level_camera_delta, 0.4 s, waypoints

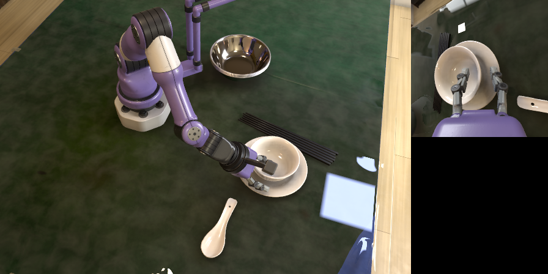R 153 756 435, 67 74 5, -35 37 -86, 42. Camera 797, 1 81 59, 100 -1 0

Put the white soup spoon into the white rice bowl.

R491474494489490502500
